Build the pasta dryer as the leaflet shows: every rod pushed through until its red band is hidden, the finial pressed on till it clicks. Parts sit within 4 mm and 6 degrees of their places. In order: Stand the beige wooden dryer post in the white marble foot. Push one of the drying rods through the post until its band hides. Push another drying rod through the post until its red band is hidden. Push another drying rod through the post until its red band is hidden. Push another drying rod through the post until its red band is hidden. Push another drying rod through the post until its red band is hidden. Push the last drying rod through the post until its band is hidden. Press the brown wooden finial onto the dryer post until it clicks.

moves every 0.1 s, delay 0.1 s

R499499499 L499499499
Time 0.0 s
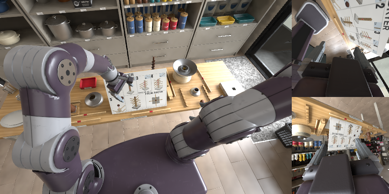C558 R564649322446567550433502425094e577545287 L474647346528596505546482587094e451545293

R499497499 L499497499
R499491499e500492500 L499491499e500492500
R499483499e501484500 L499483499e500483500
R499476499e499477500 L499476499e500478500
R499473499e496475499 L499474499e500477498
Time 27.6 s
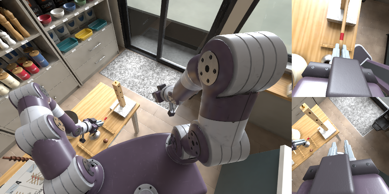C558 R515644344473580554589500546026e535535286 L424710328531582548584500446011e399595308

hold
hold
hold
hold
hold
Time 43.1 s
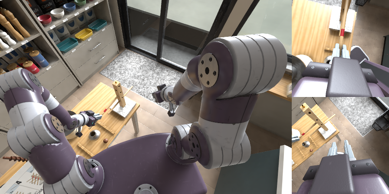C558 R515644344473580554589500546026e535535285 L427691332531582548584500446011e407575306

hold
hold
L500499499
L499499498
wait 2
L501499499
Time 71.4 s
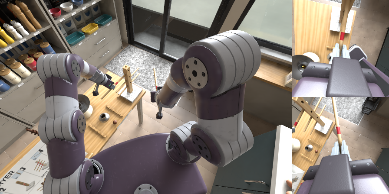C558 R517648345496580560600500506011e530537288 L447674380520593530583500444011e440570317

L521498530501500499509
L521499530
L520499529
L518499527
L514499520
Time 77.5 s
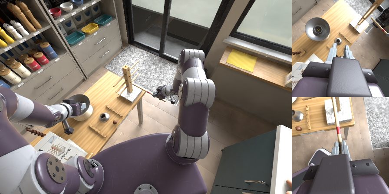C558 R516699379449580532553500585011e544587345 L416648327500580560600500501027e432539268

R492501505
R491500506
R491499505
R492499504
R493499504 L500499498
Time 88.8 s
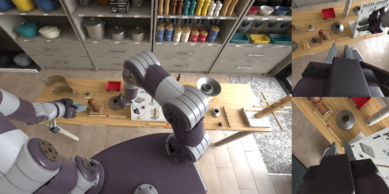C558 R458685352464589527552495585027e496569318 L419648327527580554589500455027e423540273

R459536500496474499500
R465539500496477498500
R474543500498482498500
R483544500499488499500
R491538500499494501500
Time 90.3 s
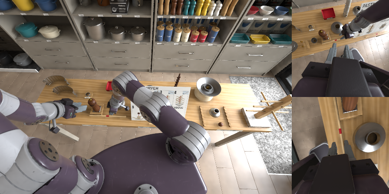C558 R435718354461592502504500600027e480606331 L419648327527580554589500454027e423540273

R499532500500501500500
R498531501
R499529500
R500524500
R501519500
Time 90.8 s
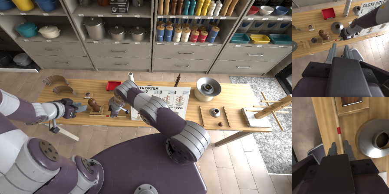C558 R434734354461592501504500600027e481623330 L419648327527580554589500454027e423540272

R501514500
R501507500
hold
hold
hold
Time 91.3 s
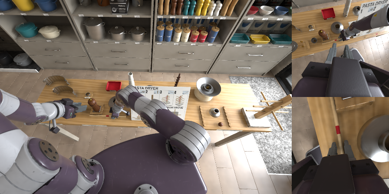C558 R433739354461592502505500600026e481627329 L419648327527580554589500454027e423540273

R501501500500500500474
hold
hold
hold
R501492497
R500476496
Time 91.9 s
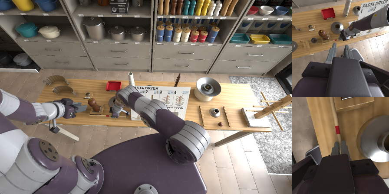C558 R433739354461592502505500600011e481626329 L419648327527580554589500454027e423540273

R499458496
R502448493
R506444492
R512444492499500500500
R518446493499501500500
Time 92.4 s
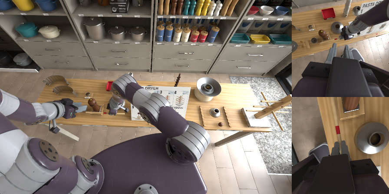C558 R434716352461592503505499600011e480598329 L419648327527580554589500454027e423540273

R525448493
R531451493500502500500
R536455493
R539457494499502500500
R540458494499503500500
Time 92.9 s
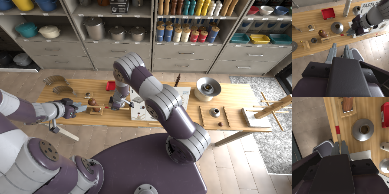C558 R447692349460592504508499600011e488576327 L419648327528580554589500454027e423540273

R541460494499505500500
R542462494499507499500
R544463494500510500500
R546465495500512500500
R547468495500515500500
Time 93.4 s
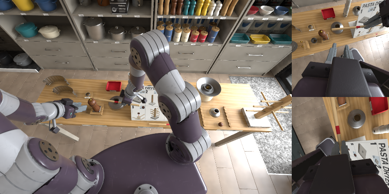C558 R471670346460591509522499598011e509551320 L419648327528580554589500454027e423540273

R546471495500517500500
R545475495500519500500
R543479495500519500500
R541482496500519500500
R538484497500519500500
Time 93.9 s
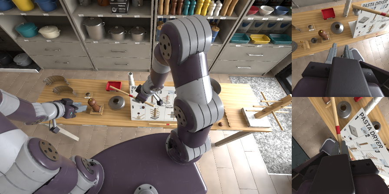C558 R491657345464591520548500588011e522541310 L419648327527580554589500454027e423540273

R537485496500519500500e520490472 Le500500501
R536486496500520500500e519491471
R533488496500518500500e514493476
R526491497500514500500e510494482
R517494498500509500500e506498487
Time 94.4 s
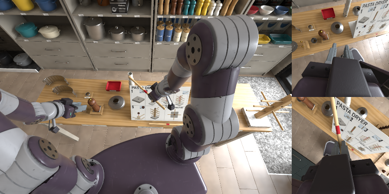C558 R511649343472590533576500565011e533534296 L419647327527580554589500454027e423539273

Re503499493 Le501500500
hold
hold
hold
hold
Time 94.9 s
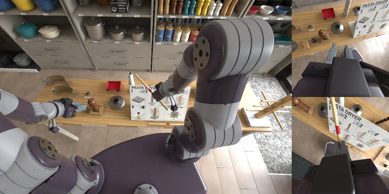C558 R514648343474590534580500560011e534534294 L419647327527580554589500454027e423539273

hold
B501496494
B502488483
B504479470
B506471458
R506501502 B507464447
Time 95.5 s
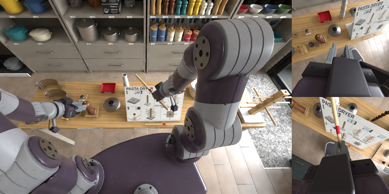C558 R515648343474590534580500560011e536534295 L420647327528580554589500454027e425539274

B507457438
B507452431
B508449425
R502498498500500500500 B508447422
B508446421
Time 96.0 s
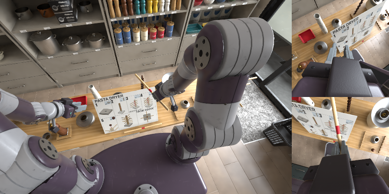C558 R514648343474590534580500560011e531534293 L419647327527580554589500454027e420539269

B508446423
B508449426
B507453431
R499499497 B507458438
B506464448
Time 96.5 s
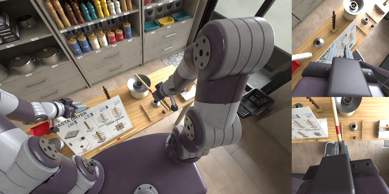C558 R514648342474590534580501560011e533534293 L418647326527580554589500454027e422539272

B505472459
B504480471
B503489484
hold
hold
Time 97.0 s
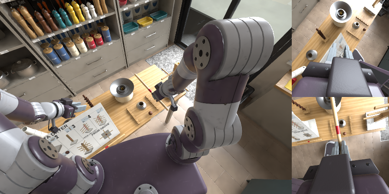C558 R514648342474590534580501560011e532534293 L418647326527580554589500454027e421539272

hold
hold
hold
hold
hold
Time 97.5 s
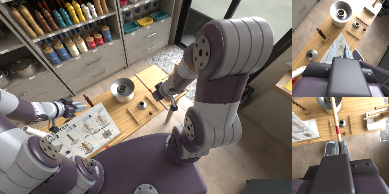C558 R514648343474591534580500560011e534534294 L419647327527580554589500454027e423539273

hold
hold
R515499502
R531500507e512500506
R543501510e517502507
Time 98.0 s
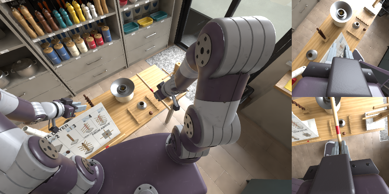C558 R520648344474590534580501561011e537534296 L419647327527580554589500454027e423539273

R550501512499500499500e519504507
R553502512e521505510
R552504511e523506514
R551507511e526508517
R551510512e528510519
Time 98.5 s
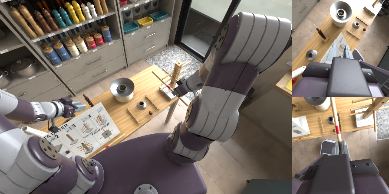C558 R546649351474591533579501561011e549537302 L419646327527580554589500454027e423539273

R550514512500501498500e530514520
R549516511e531516519
R548519511e532520519
R546523510500500499500e532523518
R544526510e533527517
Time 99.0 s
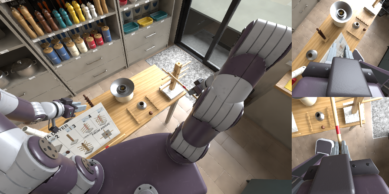C558 R569658356475591532580501560011e562544310 L419647327527580554589500454027e423539273

R543527510500501499500e532529516
R543528509500501498500e532531514
R542529509e530532513
R538529512e527534513
R531527515500500499500e521533513
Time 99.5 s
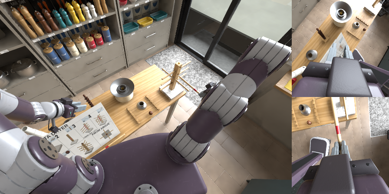C558 R593674363475592531580501560011e582563320 L419646327527580554589500454027e422539273

R515520517e510525513
R500512517e499515512 Le500500501
R495505511
hold
R498499500
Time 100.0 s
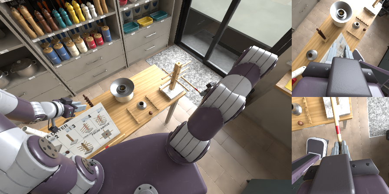C558 R596681369476592531580500561011e584571324 L418646327527580554589500454027e423539272

hold
hold
hold
hold
hold
hold
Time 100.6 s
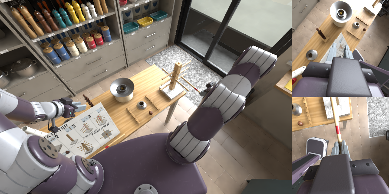C558 R596681370476592531580500561011e584571324 L419646327527580554589500454027e423539272

R499498498
R498498498
hold
hold
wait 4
R496499504
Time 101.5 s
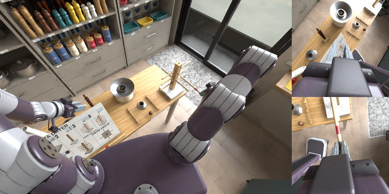C558 R596680370476592531580500561011e584570324 L419646327527580554589500454027e422539273

R493500509
R491500510
R491500509
R493499508
R494498507
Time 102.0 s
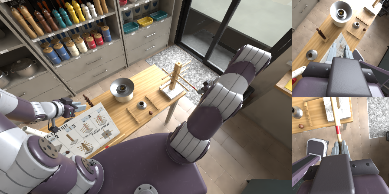C558 R592681375476592531580500560011e581571327 L419646327527580554589500454027e423539272

R493498507
R493499507
R495499505
hold
hold
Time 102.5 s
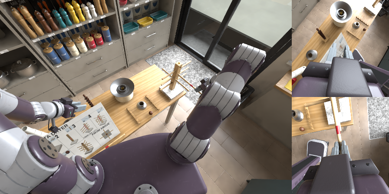C558 R589681378476592531580500561011e580572329 L419646327527580554589500454027e423539272

R500499498500501500500
hold
hold
R495498505500500499509
R489498512
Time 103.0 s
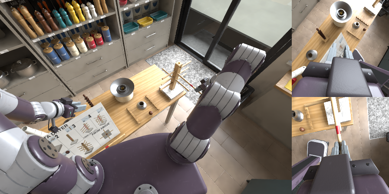C558 R589681379476592531580500560011e579572330 L419646327527580554589500454027e422539273

R483498520500500500509
R479497526500500500500
R477496529500500500509
R476498529
R477498529
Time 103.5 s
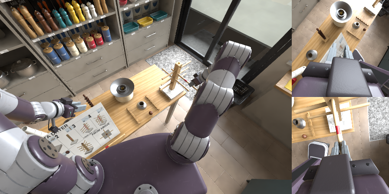C558 R578680393477592531580500560012e571574337 L419646327527580554589500454027e423539272

R477499529
R478499528
R479499525
R484499520
R490499513
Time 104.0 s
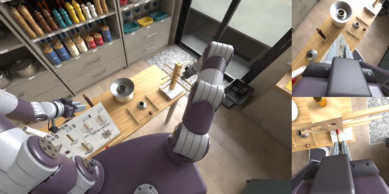C558 R568680406476592531580500560012e565579342 L419646327527580554589500454027e423539272

R495498506
hold
hold
R500499499
hold
hold
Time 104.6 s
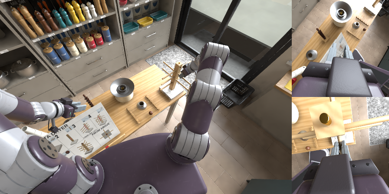C558 R566680409476592531580500560012e563580344 L419646327527580554589500454027e423539272

hold
R500499499500500499515
hold
R499499498500500500500
hold
R503491494
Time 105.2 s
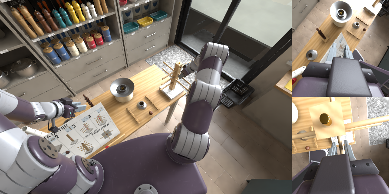C558 R566680409477592531580500560027e563580344 L419646327527580554589500454027e423539272

R508477487
R502472477500497501500
R486479467500491501500
R469491461500487502500
R458502462500485503500
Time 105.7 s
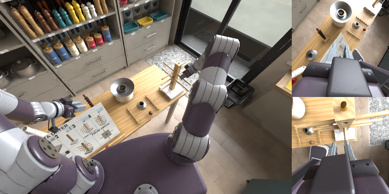C558 R562671396472592529573500568027e561567338 L419646327527580554589500454027e423539272

R453509463500483503500
R452511463500483503500
R453511463500483503500
R453510462500483503500
R452510462500483503500
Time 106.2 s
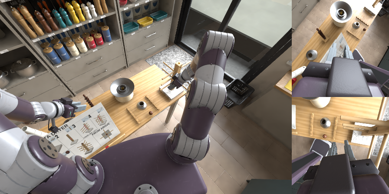C558 R540677379462590521553503585027e555565336 L419646327527580554589500454027e423539272

R452511462500484503500
R453511462500484503500
R453511463501483503500
R453511462501483503500
R454511462500483503500
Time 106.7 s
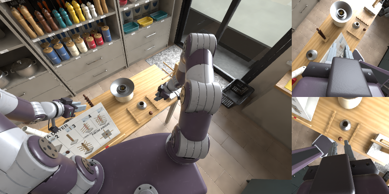C558 R513684359454588508522503597027e540567336 L419646327527580554589500454027e423539272

R454511462500483503500
R454511462500483504500
R455510462500484504500
R455510462500484503500
R455511462501483503500
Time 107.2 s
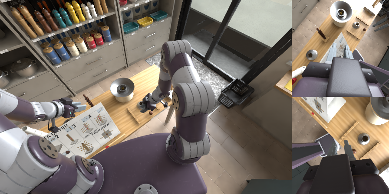C558 R489690340450586493493504600027e521572335 L419646327527580554589500454027e423539272

R455511461501483503500
R456511461500484503500
R456511462500484503500
R456511463500483503500e462516479 Le500500501
R456511462500483503500e462516478
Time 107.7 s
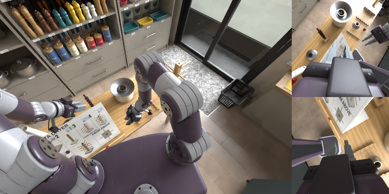C558 R465696321451584478463502593027e500580326 L419646327527580554589500454027e423538273

R458513463500484503500e463519479 Le499500501
R461518465500485503500
R467526470500487503500
R476536477500491503500
R485538486500494502500
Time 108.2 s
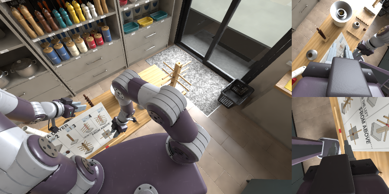C558 R447707306454583467443501582027e485590318 L419646327527580554589500454027e423538273

R494534493
R500523497
R502511498
R501503499
hold
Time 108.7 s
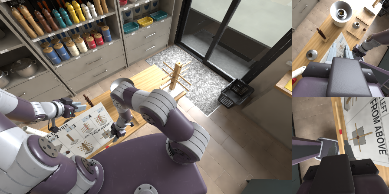C558 R444719303455582465440500580027e480605317 L419646327527580554589500454027e423538273

hold
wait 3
R502499500
R503500500
R503500500
hold
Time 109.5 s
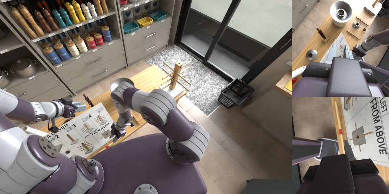C558 R444720303455582466440500580027e480605317 L419646327527580554589500454027e423538273

hold
R500510499500500500495
R500521499
R500526500500500501500
R499526500
